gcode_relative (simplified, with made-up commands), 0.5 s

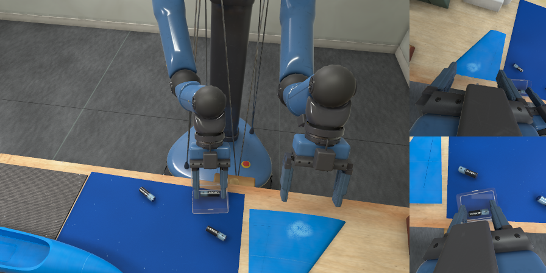R 703 33 29, 54 10 -84, 18 -98 0, 55. L 752 244 146, 47 2 -88, 5 -100 0, 94. Camera 1119 84 702, -66 -10 -74, -16 99 0

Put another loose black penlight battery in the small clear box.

T1 G91 G1 X-2.1 Y-70.8 Z48.1 A-0.2 B1.9 C-21.9 S54.6
